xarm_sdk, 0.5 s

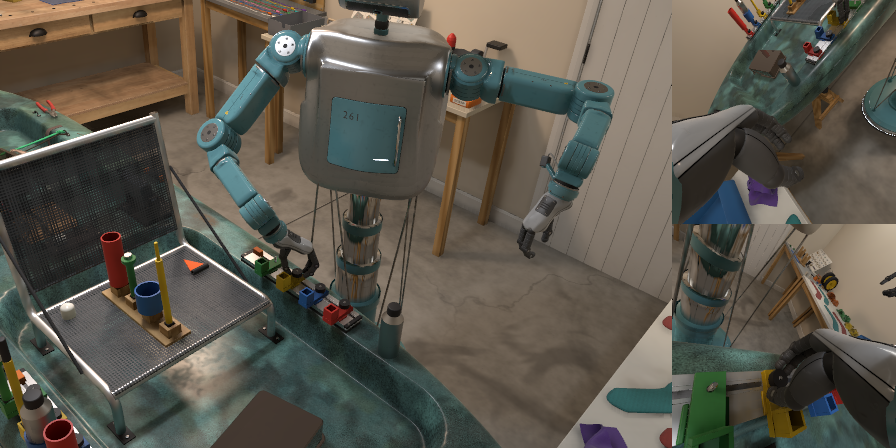R 360 -111 29, 1 0 -100, -32 95 0, 28, tips 15 25 124, 24 68 125, 6 69 125. L 364 459 248, -24 20 -95, -73 61 31, 40, tips 15 -19 124, 24 -74 125, 6 -74 126. Base. Camera 1637 217 1066, -82 -15 -55, -22 97 6
right.set_servo_cartesian([360.5, -111.2, 29.1, -179.7, 0.4, -161.6])
right.set_gripper_position(250)
right.move_thumb(15.1, 25.5, 123.9)
right.move_index(23.6, 68.0, 125.0)
right.move_middle(6.2, 69.4, 125.1)
left.set_servo_cartesian([363.8, 458.6, 247.6, 161.8, 0.1, -129.8])
left.set_gripper_position(352)
left.move_thumb(15.4, -19.2, 124.4)
left.move_index(23.5, -74.2, 125.4)
left.move_middle(6.0, -73.8, 125.6)
base.move(0.0, 0.0, 0.0)

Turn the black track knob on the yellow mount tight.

right.set_servo_cartesian([359.5, -110.1, 28.8, -179.7, 0.2, -98.4])
right.set_gripper_position(242)
right.move_thumb(15.1, 25.2, 123.9)
right.move_index(23.6, 66.6, 125.0)
right.move_middle(6.2, 65.1, 124.6)
left.set_servo_cartesian([363.9, 458.8, 247.4, 161.8, 0.0, -129.8])
left.move_thumb(15.5, -19.8, 124.0)
left.move_index(23.6, -74.2, 125.4)
left.move_middle(6.0, -73.2, 125.1)
base.move(0.0, -0.1, 0.0)
